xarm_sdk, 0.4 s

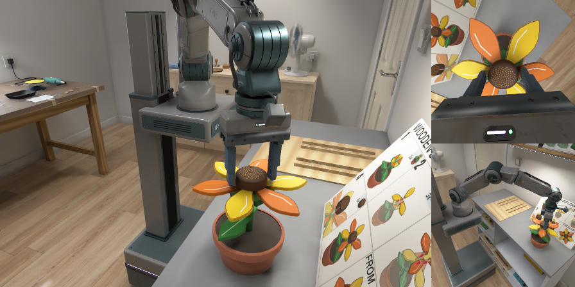R 437 -527 194, 1 0 -100, -79 -61 0, 68. Base. Camera 554 -963 460, -36 84 -41, 92 40 0
arm.set_servo_cartesian([437.4, -527.0, 193.6, -179.8, -0.2, -52.5])
arm.set_gripper_position(526)
base.move(0.0, 0.0, 0.0)

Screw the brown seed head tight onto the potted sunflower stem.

arm.set_servo_cartesian([437.7, -526.8, 193.5, -179.7, -0.3, -52.9])
arm.set_gripper_position(217)
